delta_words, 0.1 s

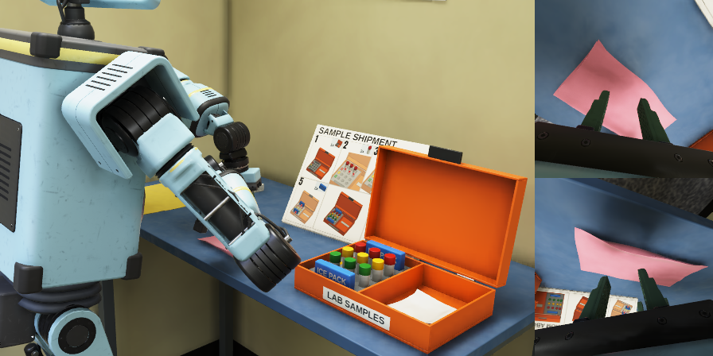R -58 564 1432, 34 83 45, -92 18 35, 42. L -53 562 1559, 14 99 -2, 95 -14 -28, 42. Base. Camera 636, 1 28 96, 100 -2 0

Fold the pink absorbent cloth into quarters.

R left 4 down 3 away 7 tipnear 1 cw 7 tipleft 4 L right 10 down 3 near 4 tipnear 1 cw 8 tipleft 3 B500500500
